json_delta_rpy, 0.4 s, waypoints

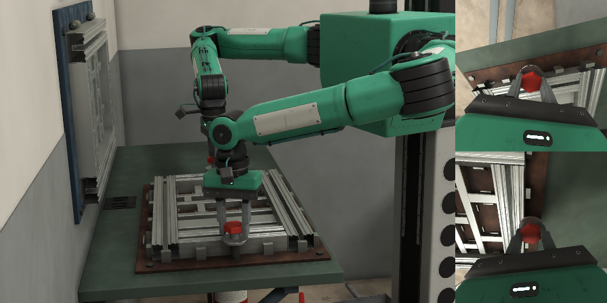R 447 -224 65, 0 0 -100, -9 -100 0, 37. L 609 274 65, 0 -1 -100, 76 -65 0, 37. Base. Camera 1105 1434 563, -37 -89 -26, -92 40 -4

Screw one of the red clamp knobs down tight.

{"right": {"position": {"x": 0.9, "y": 0.1, "z": 0.2}, "rotation": {"roll": 0.3, "pitch": -0.3, "yaw": -52.4}, "grip": 0.29}, "left": {"position": {"x": 0.8, "y": 0.9, "z": 0.1}, "rotation": {"roll": 0.3, "pitch": -0.3, "yaw": -50.3}, "grip": 0.29}, "base": {"forward": 0.2, "left": 0.0, "turn_left": 0.0}}
